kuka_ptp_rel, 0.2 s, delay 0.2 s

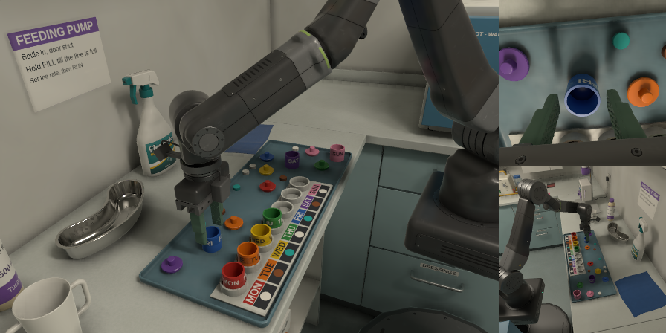R joints -53 49 70 0 62 44, 466 427 930, 0 0 -100, 15 -99 0, 49. Torso joints 471. Camera 72 831 1371, 51 -71 -49, -83 -56 -5

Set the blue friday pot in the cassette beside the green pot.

PTP_REL {A1 -0.03, A2 0.23, A3 0.01, A4 0.00, A5 -0.24, A6 0.03}
